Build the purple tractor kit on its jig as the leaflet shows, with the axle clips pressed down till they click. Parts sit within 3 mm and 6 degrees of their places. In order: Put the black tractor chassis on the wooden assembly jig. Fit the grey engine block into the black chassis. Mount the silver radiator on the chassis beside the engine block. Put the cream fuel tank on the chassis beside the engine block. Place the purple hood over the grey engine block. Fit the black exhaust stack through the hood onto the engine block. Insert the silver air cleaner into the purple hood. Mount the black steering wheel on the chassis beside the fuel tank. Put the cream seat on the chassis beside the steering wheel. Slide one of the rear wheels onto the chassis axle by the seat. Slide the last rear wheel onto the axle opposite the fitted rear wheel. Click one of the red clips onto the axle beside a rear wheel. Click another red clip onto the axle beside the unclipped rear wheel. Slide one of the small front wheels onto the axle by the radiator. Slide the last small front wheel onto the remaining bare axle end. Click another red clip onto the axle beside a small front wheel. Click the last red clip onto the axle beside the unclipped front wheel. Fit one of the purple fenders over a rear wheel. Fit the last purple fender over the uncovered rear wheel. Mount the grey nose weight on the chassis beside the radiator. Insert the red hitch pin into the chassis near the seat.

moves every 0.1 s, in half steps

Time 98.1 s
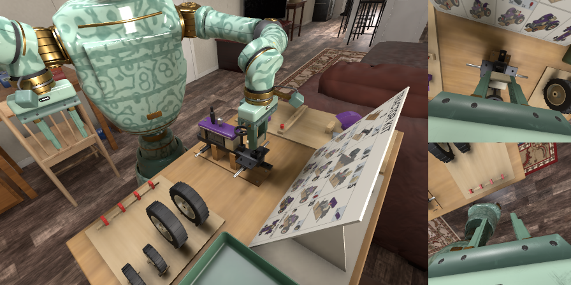C539 R407573350500600500422500437047e334520349 L519595362500600499435499424037e538543433

L500510503500500503500
L499510501
L500510500
L500508500
L499508501
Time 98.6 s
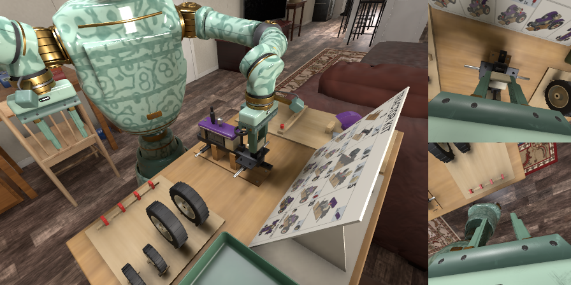C539 R407573350500600500422500437047e334520349 L519598362499600499435499424037e538545433

L499510501
L499510501
L500506500
hold
hold
hold
L500500500
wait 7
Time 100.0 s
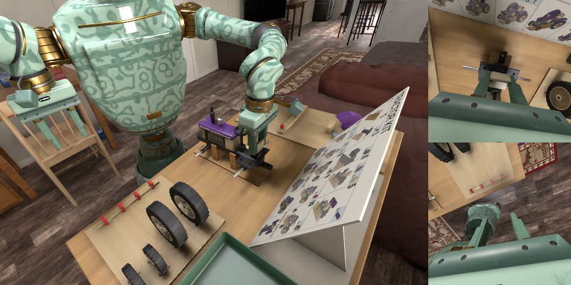C539 R407573350500600500422500437047e334520349 L519599362499600499435499424037e538546433

L500500500500500500512
hold
hold
L499498501
L499492501
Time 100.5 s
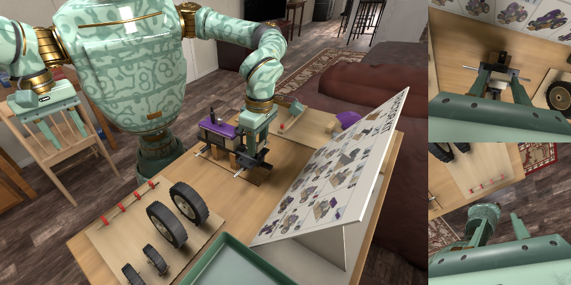C539 R407573350500600500422500437047e334520349 L519599362499600499435499424049e537546433

L501474501
L501454504499496499500
L502436511499482499500
L504428519500466500504
L506444527501450501500
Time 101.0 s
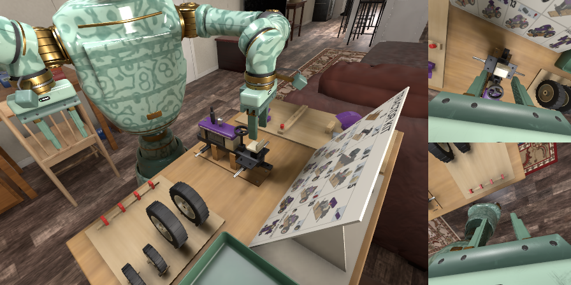C539 R407573350500600500422500437047e334520349 L520585365500600498449498414053e540538435

L509468533501438501503
L510484534501436499500
L510488534501434499503
L507488534501434501500
L507490534501434501503
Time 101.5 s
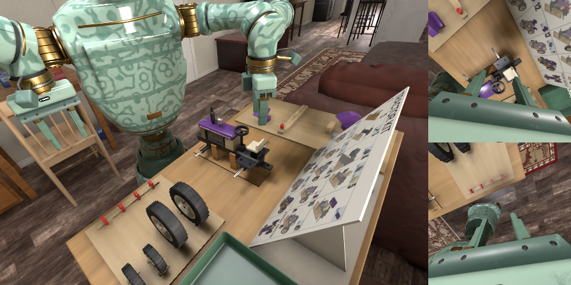C539 R407573350500600500422500437047e334520349 L522581374500600499509499400062e544530443

L509492536500436500500
L509490536500436500500
L509490533503434500500
L509490533501436501505
L507490534500436500500
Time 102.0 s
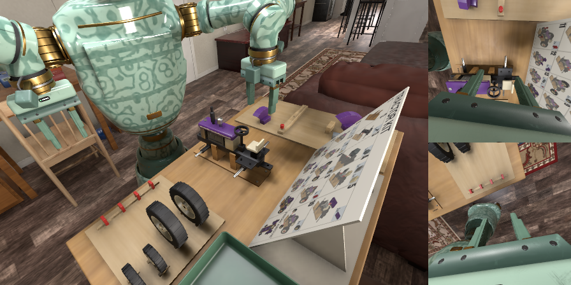C539 R407573350500600500422500437047e334520349 L525578383501600499565499424067e548525451

L509490536500434500503
L507490534501434501500
L507490534501436501503
L509492533503436500500
L509492533501434499500
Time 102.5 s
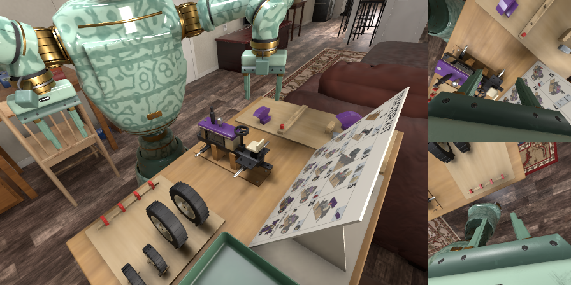C539 R407573350500600500422500437047e334520349 L528576392501600500597499476073e549520460

L507490534500436500500
L507490534500436500505
L507490534501434501500
L507490534501436501503
L509490533500438500500
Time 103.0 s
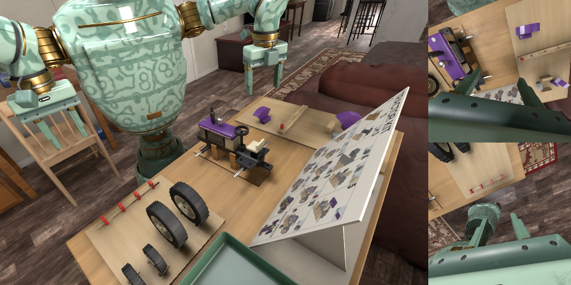C539 R407573350500600500422500437047e334520349 L530574401500600500593500537081e550516470

L507492529500444500500
L505494523500456500500
L504496516500468500500
L500496508500484500500
L500498503
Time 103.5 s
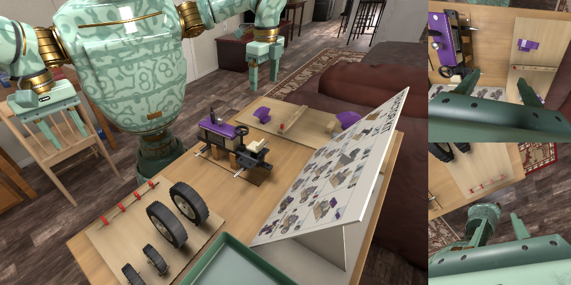C539 R407573350500600500422500437047e334520349 L531573406500600500577500564081e550515476

hold
hold
L499500501 B501501501
B504510507
B508523518
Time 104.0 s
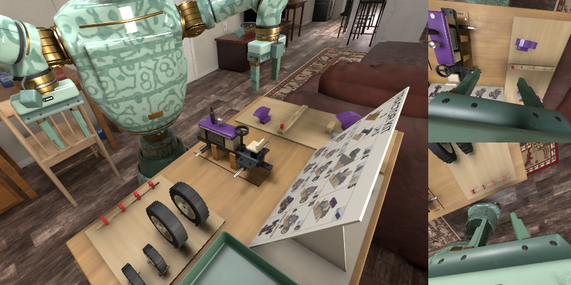C539 R411573350501600500423501436047e337520348 L534572408501600500576500565081e552515477

B512536528
B515545535
B517549537
B516545535
B512536528
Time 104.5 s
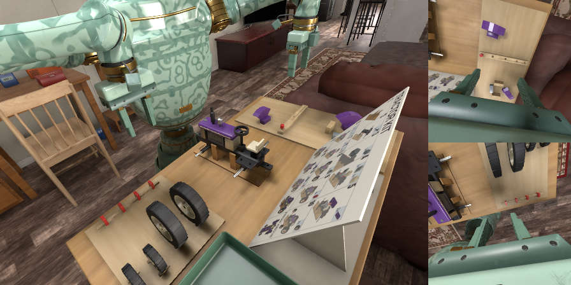C539 R448573356500600500432500427047e376520345 L564573428500600500568500573081e573515499

B508522517
hold
L492496497501500499500
hold
hold
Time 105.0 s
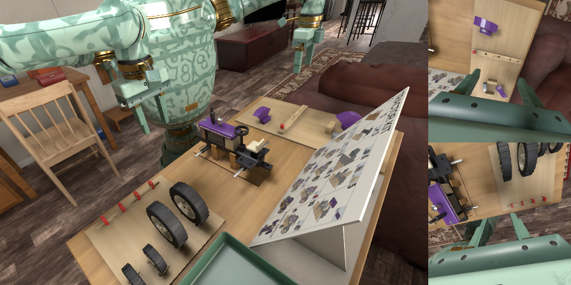C539 R457573358500600500434500425047e385520345 L570573433500600500566500575081e578515505

hold
L500498500
hold
hold
hold
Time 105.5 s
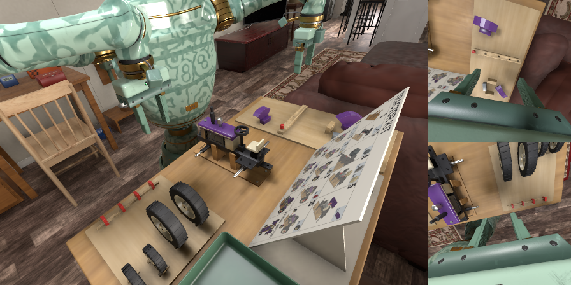C539 R457573358500600500434500425047e385520345 L570573433500600500566500575081e578515505

R509510486
R517522468
R526534451
R532542440
R536546433500500500500
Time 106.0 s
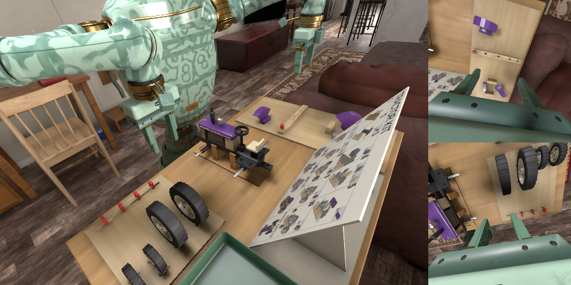C539 R463581347500600501434501425047e389523343 L570573433500600500566500575081e578515505

R538548429
R535546432
R532542437
R526534451
R518524467
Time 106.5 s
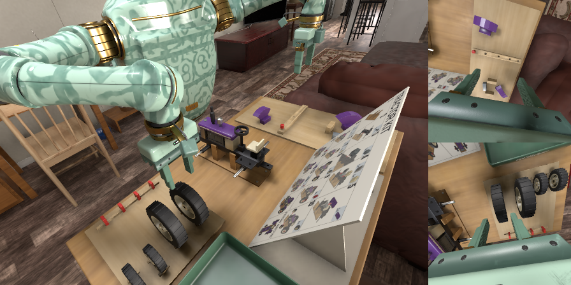C539 R471593331499600501434501425047e399528341 L570573433500600500566500575081e578515505

R511510482
R503502494
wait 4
R500498500
hold
R501498501
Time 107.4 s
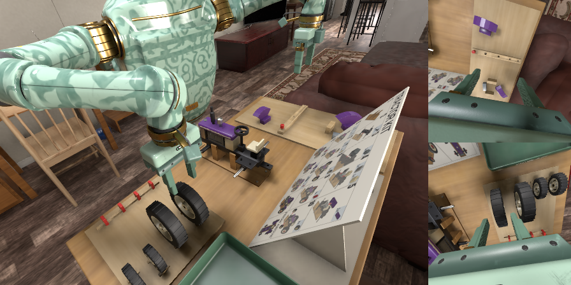C539 R472594329500600501434500425047e401529341 L570573433500600500566500575081e578515505

hold
hold
hold
R497516500
R496532501500500503497
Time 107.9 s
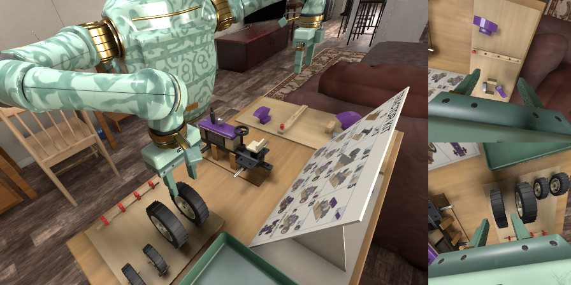C539 R472596329500600501434500425047e401529341 L570573433500600500566500575081e578515505

R496542501
R500542500
R500534500499500499492
R499522501
R499510501
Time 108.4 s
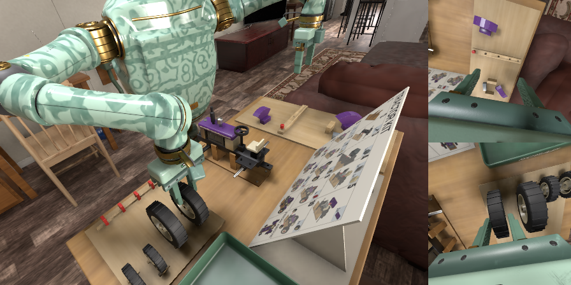C539 R472605329499600500434500425036e402534340 L570573433500600500566500575081e578515505

hold
hold
R500498500500500500464
hold
hold
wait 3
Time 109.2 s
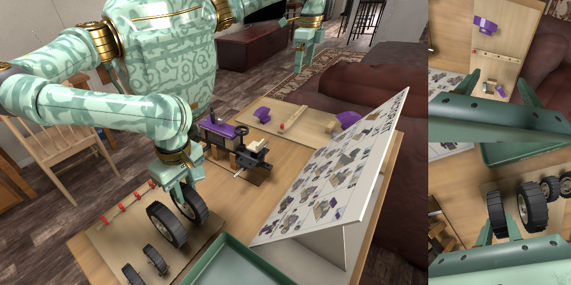C539 R472605329499600500434500425028e402534340 L570573433500600500566500575081e578515505

R503480503
R508464506
R532468520
R557482532
R572494539
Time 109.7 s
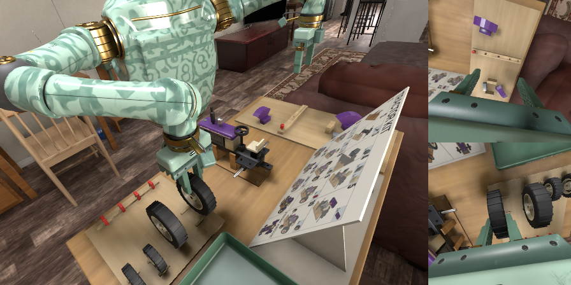C539 R479600333499600500434499425028e408532340 L570573433500600500566500575081e578515505

R576502541
R572508542501498499500
R562510540
R543514528
R523518516
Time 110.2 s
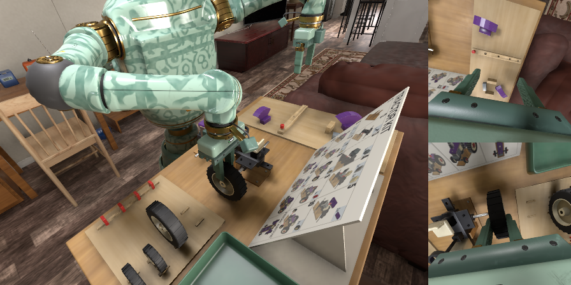C539 R497603343499600501434500425028e425535342 L570573433500600500566500575081e578515505

R508512506
R501502501
hold
hold
R499498501
R501500504497500500500
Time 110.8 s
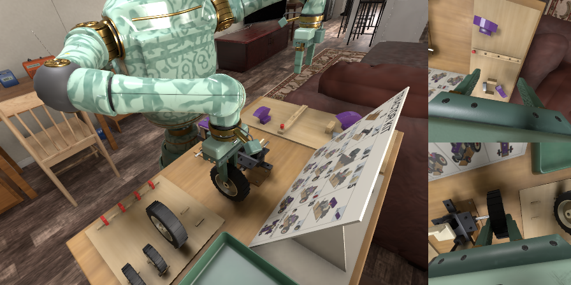C539 R498605344499600501434500425028e427536342 L570573433500600500566500575081e578515505

R504502507
R505500509
R505498509
R505496509
R507496510
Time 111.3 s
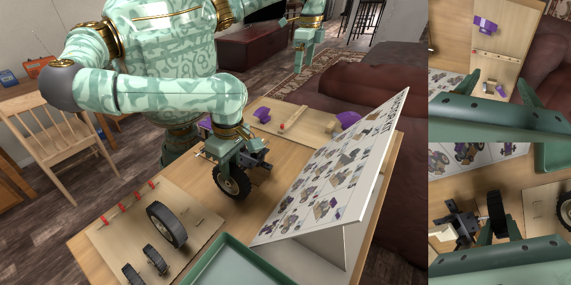C539 R499605345499600500434499425028e428536343 L570573433500600500566500575081e578515505

R508498512
R507498510
R505498509
R505498509
R505498509
